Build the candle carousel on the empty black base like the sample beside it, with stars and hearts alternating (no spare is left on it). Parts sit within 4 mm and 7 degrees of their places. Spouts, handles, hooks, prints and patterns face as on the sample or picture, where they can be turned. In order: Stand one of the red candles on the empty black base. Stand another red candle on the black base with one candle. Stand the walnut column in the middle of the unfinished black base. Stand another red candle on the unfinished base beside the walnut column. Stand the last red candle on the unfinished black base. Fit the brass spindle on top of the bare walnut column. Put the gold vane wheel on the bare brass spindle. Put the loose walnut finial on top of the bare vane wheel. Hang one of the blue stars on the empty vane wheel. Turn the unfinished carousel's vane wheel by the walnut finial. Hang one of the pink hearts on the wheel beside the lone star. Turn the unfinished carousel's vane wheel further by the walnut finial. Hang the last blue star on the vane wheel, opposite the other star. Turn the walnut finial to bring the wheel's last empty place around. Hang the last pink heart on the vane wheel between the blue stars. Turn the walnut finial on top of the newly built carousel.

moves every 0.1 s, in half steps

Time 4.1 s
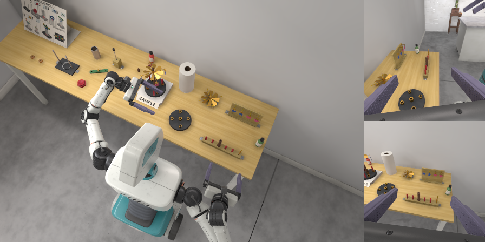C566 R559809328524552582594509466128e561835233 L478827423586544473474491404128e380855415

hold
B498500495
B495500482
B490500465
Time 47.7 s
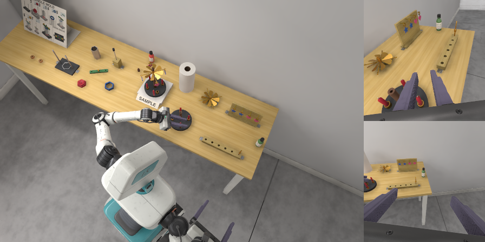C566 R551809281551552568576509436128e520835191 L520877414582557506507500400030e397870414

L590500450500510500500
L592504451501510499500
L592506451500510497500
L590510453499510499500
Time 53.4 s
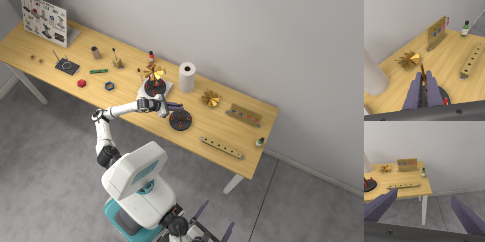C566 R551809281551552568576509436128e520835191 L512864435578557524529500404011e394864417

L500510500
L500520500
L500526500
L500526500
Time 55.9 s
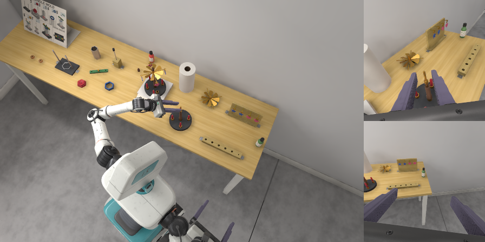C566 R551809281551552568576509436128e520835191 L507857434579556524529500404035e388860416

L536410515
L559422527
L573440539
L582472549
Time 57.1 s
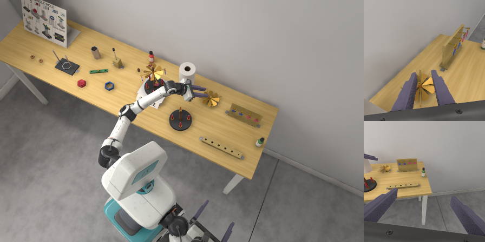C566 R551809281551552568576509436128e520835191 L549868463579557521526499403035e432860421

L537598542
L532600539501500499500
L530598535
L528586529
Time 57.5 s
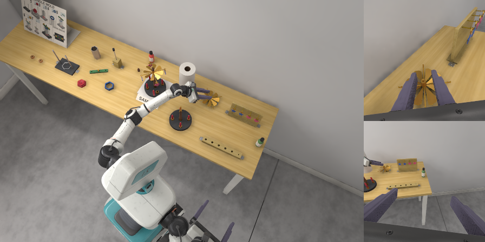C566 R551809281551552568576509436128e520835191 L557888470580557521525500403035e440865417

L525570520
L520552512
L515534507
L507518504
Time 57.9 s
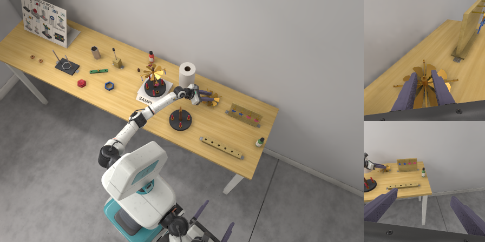C566 R551809281551552568576509436128e520835191 L561898473580556521526500403035e447866414

hold
L499502501
hold
L500500500500500500473
hold
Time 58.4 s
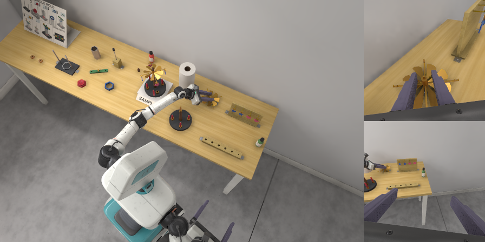C566 R551809281551552568576509436128e520835191 L561898473580556521526500403035e447866414

hold
hold
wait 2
L499496501
L499480501
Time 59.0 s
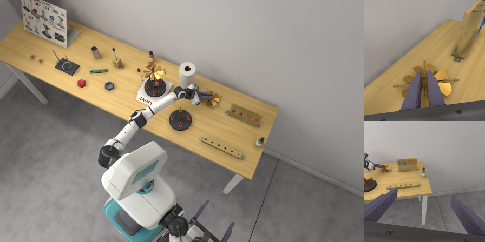C566 R551809281551552568576509436128e520835191 L561898473580556521526500403014e447866414

L500456500
L497438497500496500500
L490426493500492500500e486488511
L476416484500488500500e471494513
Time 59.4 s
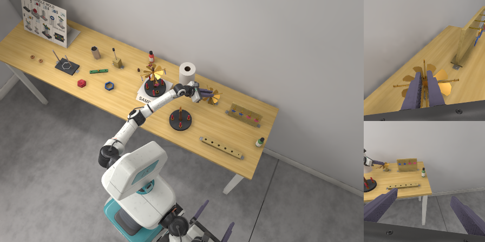C566 R551809281551552568576509436128e520835191 L560886472579556524529500404014e445863416

L461412474500486500500
L450416465500484500500
L444420459500484500500
L439428453500484500500
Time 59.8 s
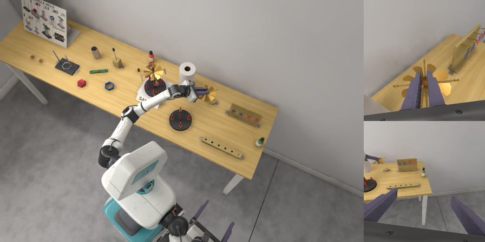C566 R551809281551552568576509436128e520835191 L550867465575556534541501409014e435861420

L432434449499484499500
L428442447499484499500
L426448446499484501500
L424456443499484501500
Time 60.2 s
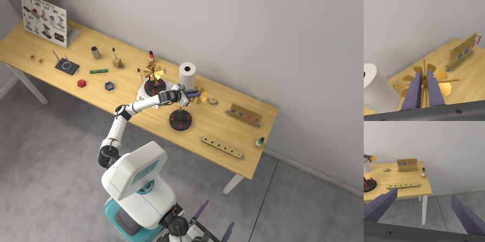C566 R551809281551552568576509436128e520835191 L534853453571556544552500415014e425860422

L421464440499484501500
L419478439499486501500
L424490440499486501500
L440508455499488501500e480508497
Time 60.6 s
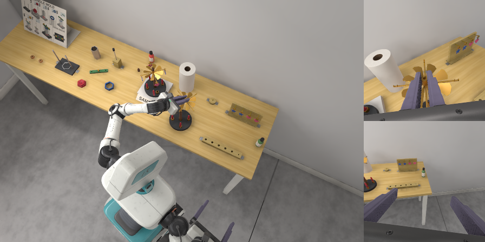C566 R551809281551552568576509436128e520835191 L516847440565555552562500422014e417858423

L462520472499492501500
L483518488499496501500
hold
hold
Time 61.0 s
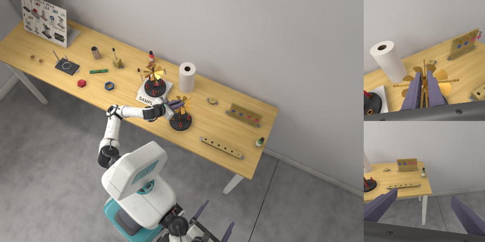C566 R551809281551552568576509436128e520835191 L511850436563556554565500424014e415860422

hold
hold
hold
L499510499
L500520497
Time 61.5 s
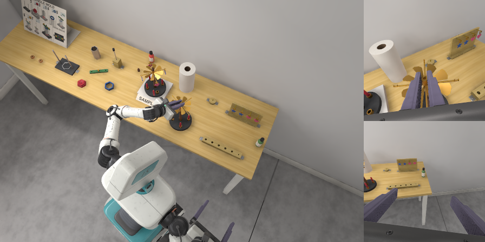C566 R551809281551552568576509436128e520835191 L511852436563556554565500424014e415861422

L500526500
L500526500
L501526499
L501522499
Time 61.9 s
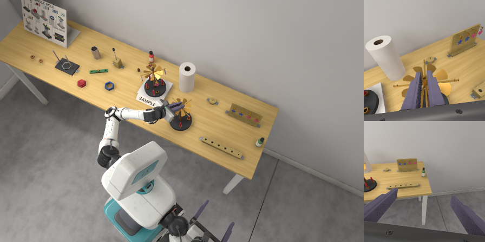C566 R551809281551552568576509436128e520835191 L511858436563556554565500424014e412863421

L500514500
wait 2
L500502500500500500520
hold
L500500500
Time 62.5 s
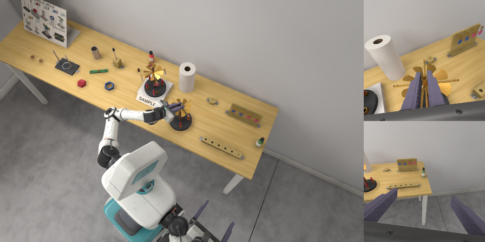C566 R551810281551552568576509436128e520835191 L511858436563555554565500424019e411864421

hold
hold
hold
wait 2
L488482490500500500504
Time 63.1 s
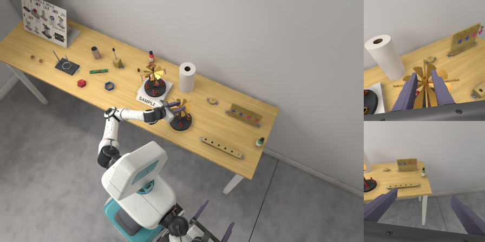C566 R551809281551552568576509436128e520835191 L511858436563556554565500424034e411864421

L472462480
L452452482500496500500
L434452491500492500500
L419450502500492500500e439446506
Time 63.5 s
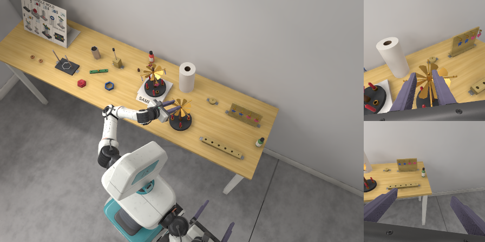C566 R551810281551552568576509436128e520835191 L501848433562555556567500426038e408859422

L411450511499490501500e419440502
L405454519499490501500
L403462526499490501500
L407472533500490500500e406478462
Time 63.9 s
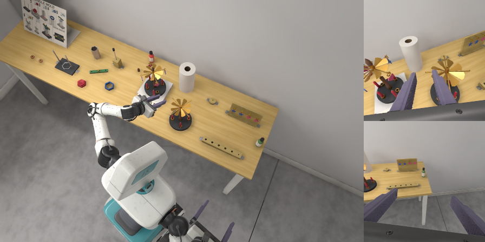C566 R551810281551552568576510436128e520835191 L480838436557556560573499431038e388848420

L416478536500492500500e413486455
L424484539501492501500e443510463
L430490545501492501500e481542477
L429498551500492500500
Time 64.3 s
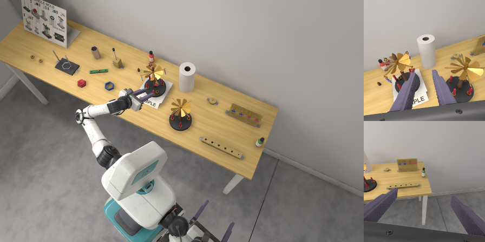C566 R551809281551552568576510436128e520835191 L463835445554556563576500435038e375851412

L425506560500490500500e498560477
L422514572500488500500e494552473
L427526580499486501500
L434536585499486501500
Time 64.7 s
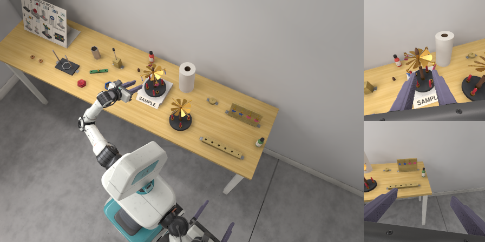C566 R551809281551552568576510436128e520835191 L446837460549556567581499441038e375864407

L444544586501488501500
L453550589501488501500
L461558590500488500500
L470562587500488500500
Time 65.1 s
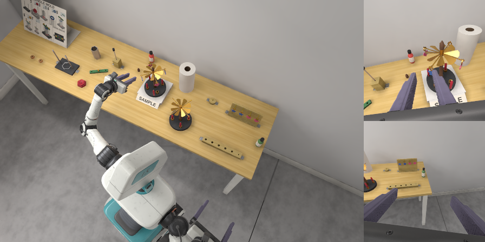C566 R551809281551552568576510436128e520835191 L435848479544556570585499447038e376872402

L477566586500488500500
L482570586500488500500
L488574583501488501500
L494576580501488501500
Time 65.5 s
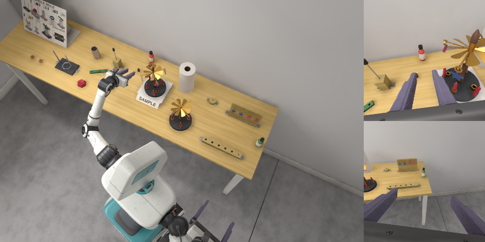C566 R551809281551552568576509436128e520835191 L431863498537557573589500455038e378876401

L500578578500488500500
L504580576501488499500e534518509
L510582574503490500500e541518511
L514580567501490501500e544514514
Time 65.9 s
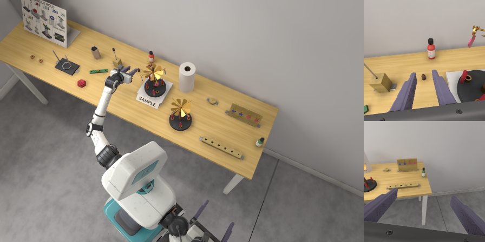C566 R551809281551552568576509436128e520835191 L431880515531557576592500462038e384878403

L514566553500492500500
L513550537500494500500
L511528520
hold
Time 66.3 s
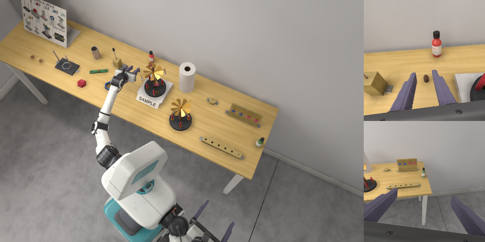C566 R551809281551552568576509436128e520835191 L433891523528557577594500466038e390880405

hold
hold
hold
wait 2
L501500499
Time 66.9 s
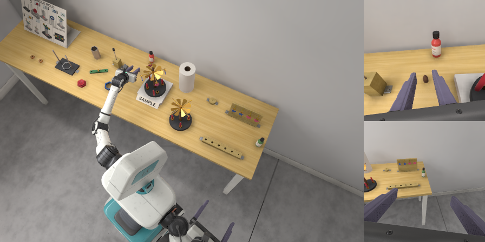C566 R551809281551552568576509436128e520835191 L433891523528557577594500466038e390880405

hold
hold
hold
L504520513
L506540527
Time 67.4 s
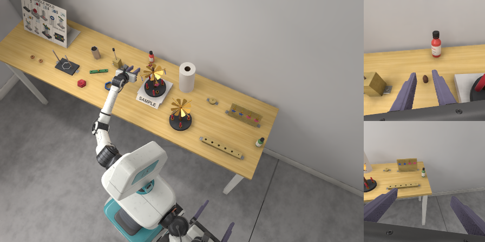C566 R551809281551552568576509436128e520835191 L433893524528557577594500466038e391880406

L510550534500498500500
L512548533
L509538527
L507528519
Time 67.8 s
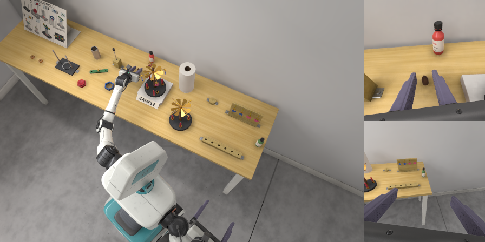C566 R551809281551552568576509436128e520835191 L436903531527557578594500467038e397880408

L503514509
L500504503
hold
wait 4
L499500499
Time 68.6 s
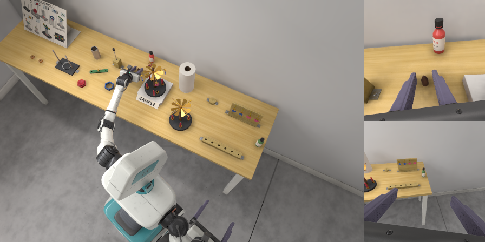C566 R551809281551552568576509436128e520835191 L436905533527557578594500467038e398879409

hold
hold
hold
L499500501500500500471
hold
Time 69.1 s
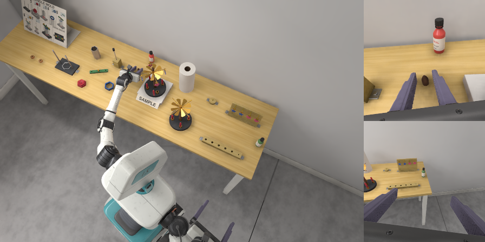C566 R551809281551552568576509436128e520835191 L436905533527557578594500467038e398879409

hold
hold
hold
hold
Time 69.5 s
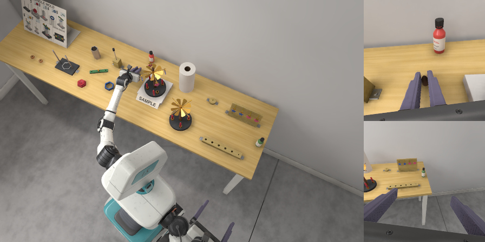C566 R551809281551552568576509436128e520835191 L436905533527557578594500467016e398879409

Re513502502
Re537504507
Re556502513
Re562496518
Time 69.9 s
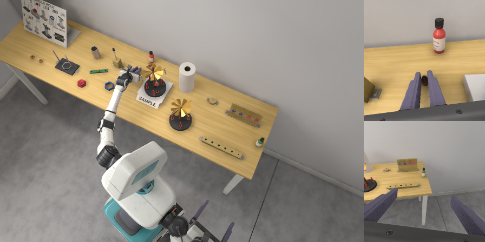C566 R551810281551552569576510436128e527836193 L436905533527557578594500467016e398880409

Re560498520
R505502511500500500460e550496518 L500490500500502500500
R518508533500498500460e534490515 L501470499500504500500
R531514553499498499460e529488513 L502446493500510500500
